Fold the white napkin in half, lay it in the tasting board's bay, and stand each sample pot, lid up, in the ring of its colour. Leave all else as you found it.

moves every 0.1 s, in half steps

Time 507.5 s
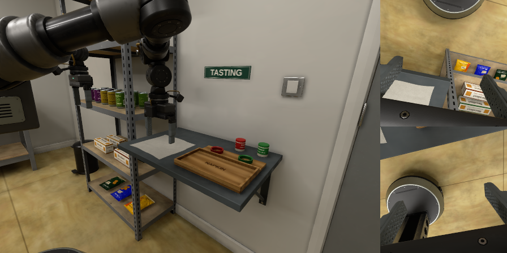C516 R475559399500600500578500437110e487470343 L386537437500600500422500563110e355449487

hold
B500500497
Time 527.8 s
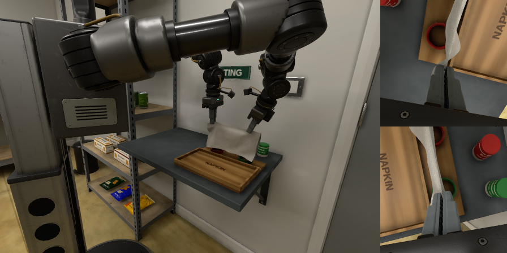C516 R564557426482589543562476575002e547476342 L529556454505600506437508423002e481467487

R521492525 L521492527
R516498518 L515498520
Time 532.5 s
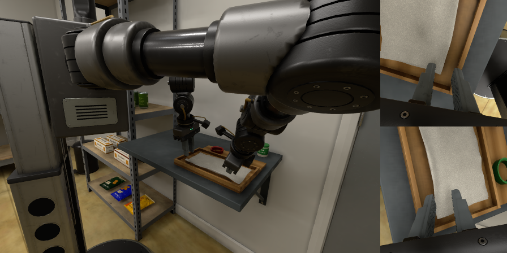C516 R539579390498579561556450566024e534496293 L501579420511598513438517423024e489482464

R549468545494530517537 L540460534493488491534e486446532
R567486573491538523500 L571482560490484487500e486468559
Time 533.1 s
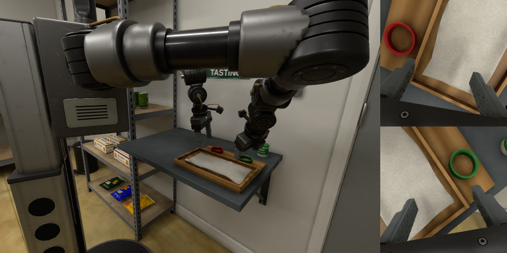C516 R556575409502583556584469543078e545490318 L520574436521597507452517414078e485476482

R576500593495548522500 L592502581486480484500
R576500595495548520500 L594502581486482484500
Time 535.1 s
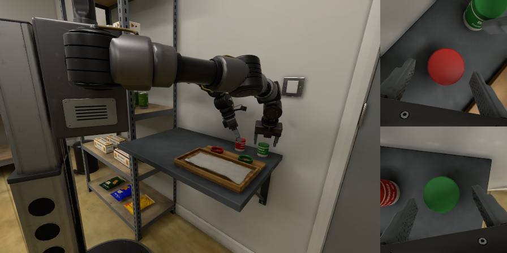C516 R595584456514589543595500468078e539505385 L568584473544589493484500401078e483498496

R506540519 L519538496
R505516511 L508514499
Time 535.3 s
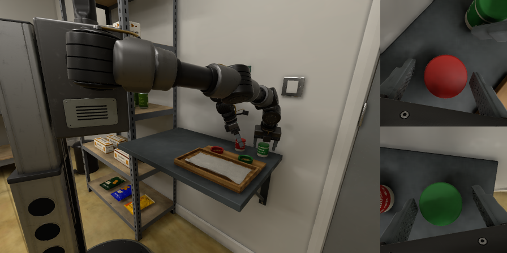C516 R595589458514589543595500468078e535510391 L571589472544589493484500401078e484502492

hold
hold
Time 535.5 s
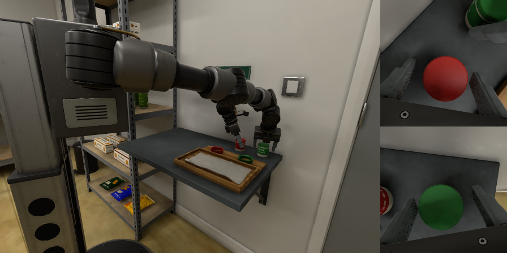C516 R595589458514589543595500468078e533511393 L571589472545589493484500401078e485502492

R500500500 L500500500
hold
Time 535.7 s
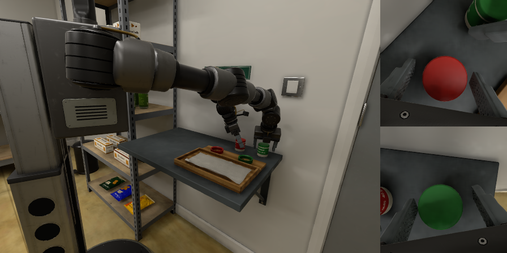C516 R595589458515589543595500468078e533511393 L571589472545589493484500401078e485502492

R500500500500500500460 L500500500500500500460
R500498500500500500460 L498500500500500500460
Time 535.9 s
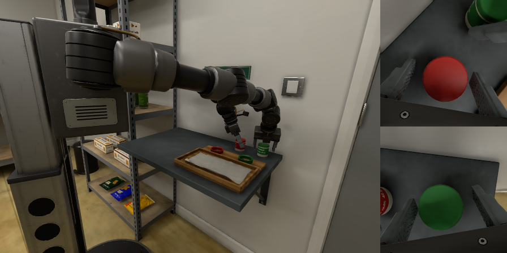C516 R596589458515589543595500468078e533511393 L571589472545589493484500401078e485502492

R498498500500500500460 L498500500500500500460
R498500500500500500460 L500500500500500500460
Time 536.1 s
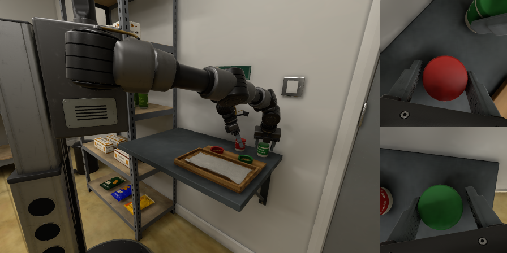C516 R595589458515589543595500468054e533511393 L571589472545589493484500401053e484502492

R500500500500500500460 L500500500500500500460
R500500500500500500490 L500500500500500500490
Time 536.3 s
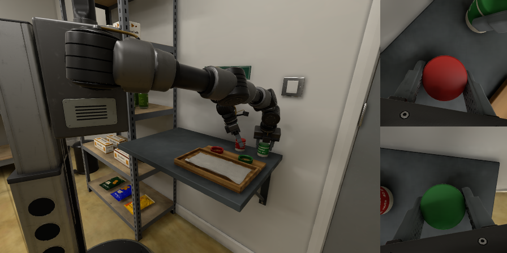C516 R595589458515589543595500468051e533511393 L571589472545589493484500401051e485503492

R500498500500500500490 L500498500500500500490
R498486498500500500490 L498486500500500500490
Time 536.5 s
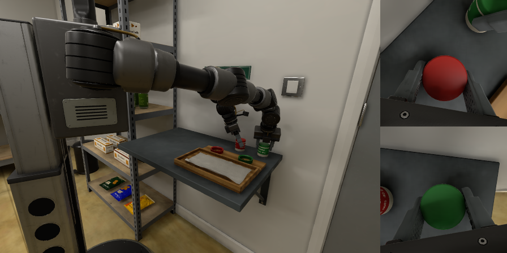C516 R595589458515589543595500468051e534511393 L571589472545589493484500401051e485502492

R497470496 L494470499
R487450488 L482448496
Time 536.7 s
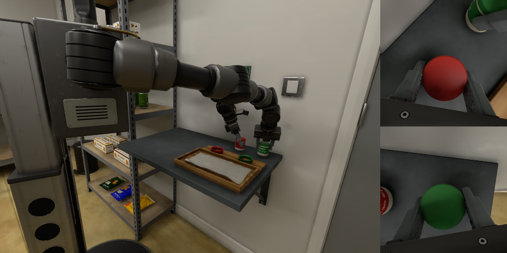C516 R595587458515589543595500467051e535508391 L571587472545589493484500401051e484501493

R470440480 L469438490
R450448463 L441448486
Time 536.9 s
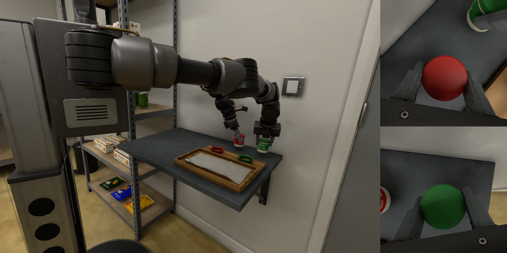C516 R593581457515589543594500467051e540503383 L568581471545589493484500401051e483495496

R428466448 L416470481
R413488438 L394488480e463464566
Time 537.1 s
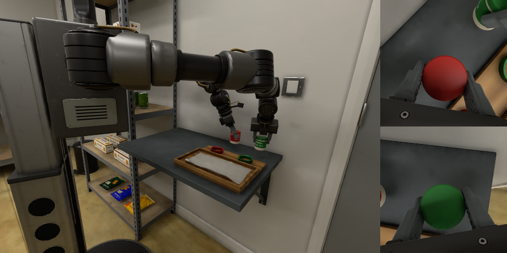C516 R587578452515589543594499467051e545500371 L560578469545589493484500401051e480491503

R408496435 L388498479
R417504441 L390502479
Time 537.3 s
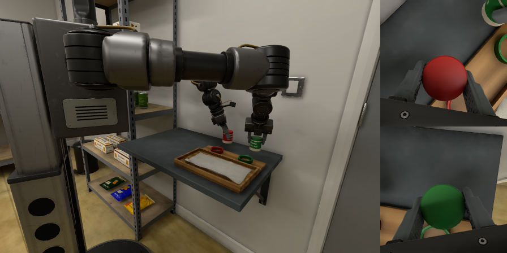C516 R578577445516589543594499467051e547499359 L549577467545589493484500401051e476488509

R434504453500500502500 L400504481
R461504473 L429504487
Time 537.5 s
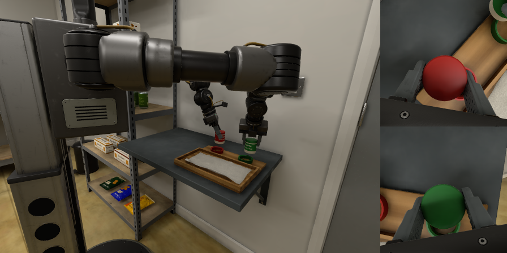C516 R571577440516589543594499467051e548500352 L539577465545589493484500401051e473487513

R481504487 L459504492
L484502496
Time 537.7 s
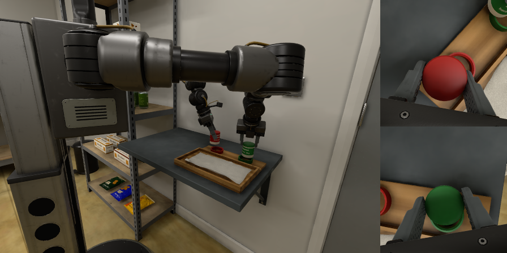C516 R569577439515589543594500467051e549500350 L535577464545589493484500401051e472487514

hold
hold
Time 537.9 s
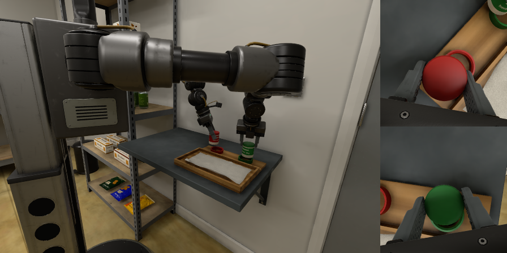C516 R569577439515589543594500467051e549500350 L534578464545589493484500401051e472487514

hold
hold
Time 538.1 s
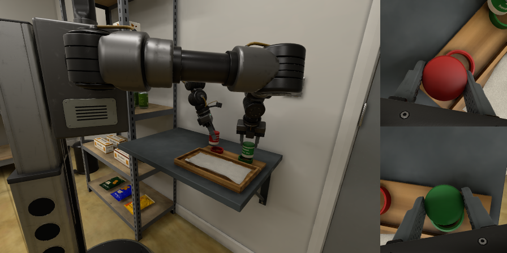C516 R569578439515589543594500467051e549500350 L534578464545589493484500401051e472487514

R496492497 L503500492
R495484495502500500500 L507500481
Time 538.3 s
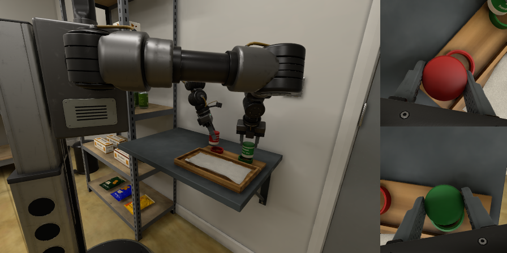C516 R569577438515589543594500467051e549500350 L534578464545589493484500401051e472487514

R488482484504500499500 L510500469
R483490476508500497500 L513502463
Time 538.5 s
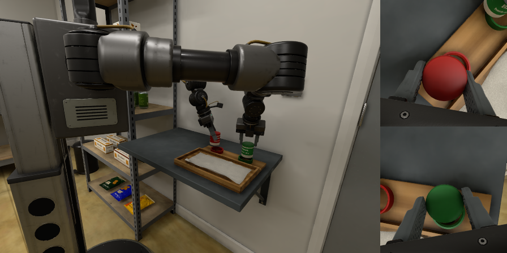C516 R568575438515589544594500467051e549499348 L535578461545589493484500401051e474487512

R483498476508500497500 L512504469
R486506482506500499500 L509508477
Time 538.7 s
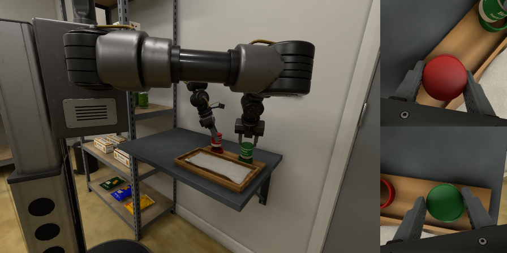C516 R566575435516587547594500467051e549500343 L537578458545589493484500401051e476488509

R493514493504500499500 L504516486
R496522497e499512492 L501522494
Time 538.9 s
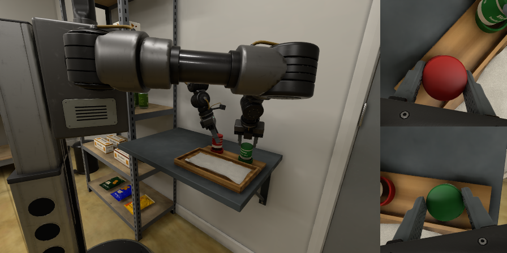C516 R565575434517586548594500467051e549501341 L537579456545589493484500401051e477489508

R496532499e499510504 L500526498
R496542501e499518506 L502528502
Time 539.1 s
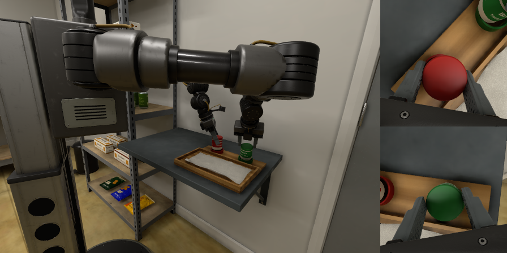C516 R565576433518586549594499467052e549501340 L537582455545589493484500401051e477491507

R499542506 L504528503
R499540508 L502522502
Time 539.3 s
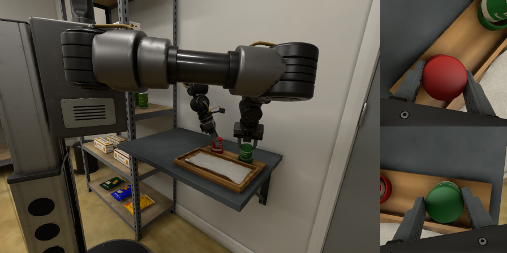C516 R565578433518585549594499467051e549502340 L537584456545589493484501401051e477493507

R499534508 L502514500
R499528506
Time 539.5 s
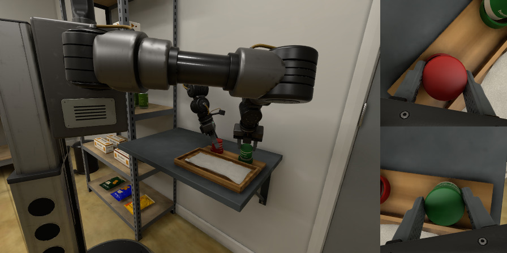C516 R565579433518585549594499467052e549503340 L537585456545589493484500401051e478494507

hold
hold
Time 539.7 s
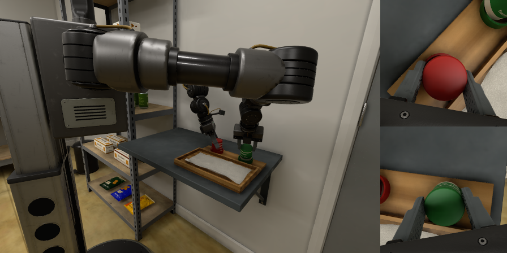C516 R565580433518585549594499467051e549503340 L537585456545589493484501401051e478494507

hold
R499512506
R499502506497498504500
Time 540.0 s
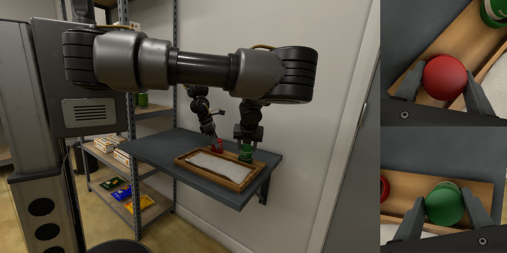C516 R565580433518586549594499467051e549503340 L537585456545589493484500401051e478494507

R499494506491498505500 L502502502
R499488506485500506500
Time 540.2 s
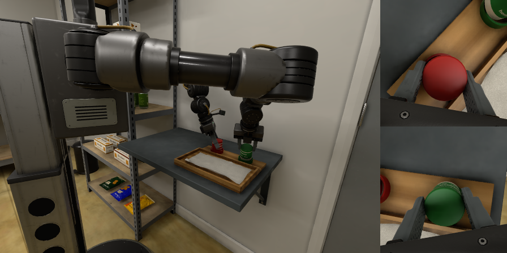C516 R565579433516587547595500468051e549502342 L537586456545589493484500401051e477494507

R499486506479500509500
R499490504473500508500
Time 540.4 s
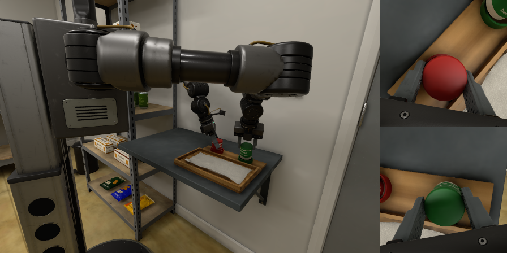C516 R565578434514590541595500467051e549499347 L537586456545589493484500401051e477494507

R502492502473500508500
R502494500473500508500
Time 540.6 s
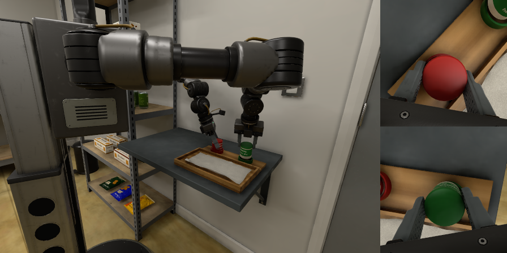C516 R565577434511594532595500468051e548496353 L537586456545589493484500401051e477494507

R502496500483500506500
R500498502492500503500
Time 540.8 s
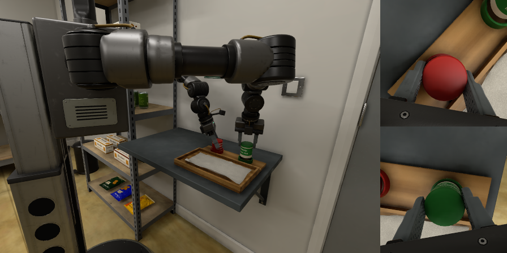C516 R565577434509596525595500468051e548494359 L537586456545589493484500401051e477494507

hold
hold
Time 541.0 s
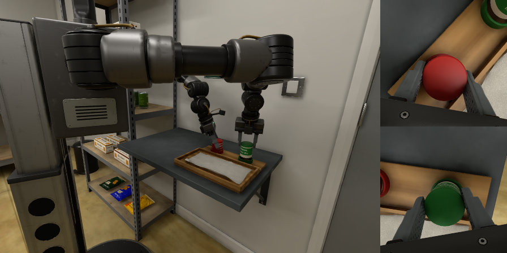C516 R565577434508597524595500467051e547494360 L537586456545589493484500401051e477494507

hold
R498502498
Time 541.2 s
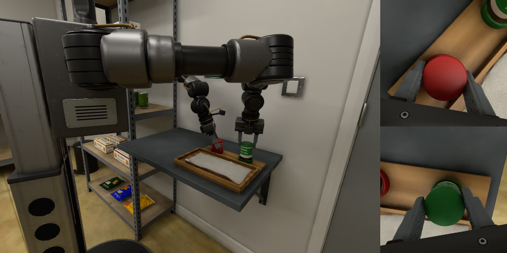C516 R565577434508597524595500467051e547494360 L537586456545589493484500401051e477494507

R499504496
R499510496
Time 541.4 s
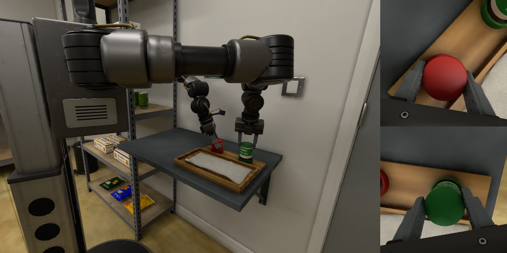C516 R565577434508597524595500467051e547494359 L537586456545589493484500401051e477494507

R500516498
R500520500
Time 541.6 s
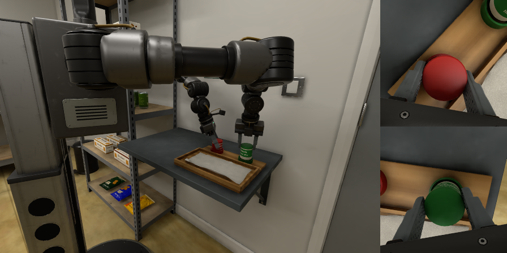C516 R565579433508597524595500467051e547495359 L537586456545589493484500401051e477494507

R500520500
R498520500
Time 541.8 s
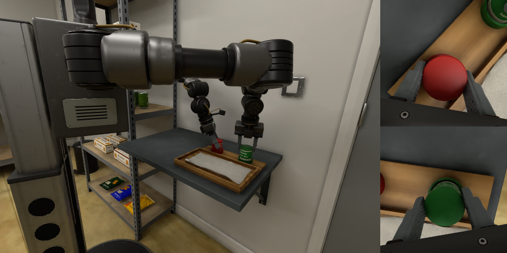C516 R565581433508597524595500468051e547497359 L537586456545589493484500401051e477494507

R500520500
hold
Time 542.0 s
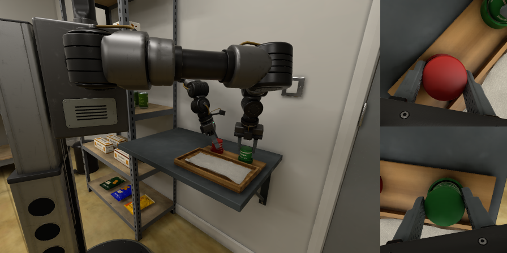C516 R565583434508597525595500468051e547498359 L537586456545589493484500401051e477494507

hold
hold
R500506498500500500522 L500502500500500500521
